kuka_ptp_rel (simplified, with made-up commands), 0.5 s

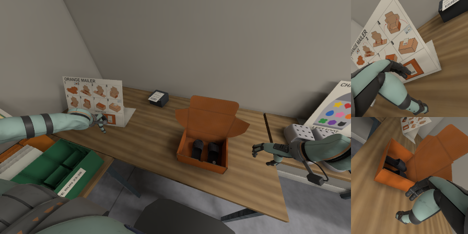R joints 118 69 -146 117 0 9 87, 420 -218 963, -1 0 -100, 47 88 0, 36, tips 13 15 104, 18 63 105, 3 64 105. L joints -25 97 -1 110 51 -49 98, 374 558 930, 7 3 -100, -80 -60 -7, 69, tips 13 2 104, 18 -80 105, 4 -80 105. Torso joints 295. Base. Camera 109 29 1426, 65 25 -71, 33 -94 -2

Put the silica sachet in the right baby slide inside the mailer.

R: GRIP(36.2)
L: PTP_REL {A1 8.09, A2 -4.61, A3 -6.36, A4 -15.14, A5 8.76, A6 -5.90, A7 1.74}
L: GRIP(69.1)
